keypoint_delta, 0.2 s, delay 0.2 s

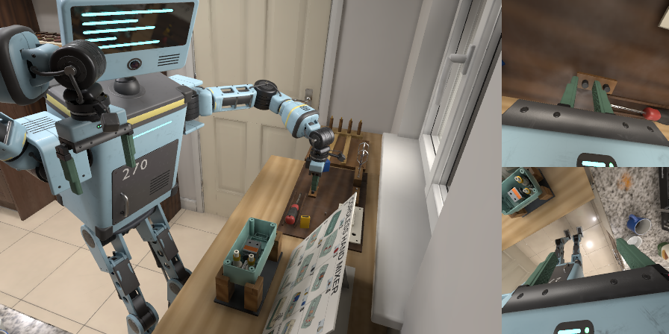R -278 343 561, 0 100 0, -55 0 -83, 110. L 267 729 1125, -1 100 1, -32 0 -95, 28. Base. Camera 760, 1 50 87, 100 -2 0

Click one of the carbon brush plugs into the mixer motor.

R500500500 L500500500509500527491500474 B500500500
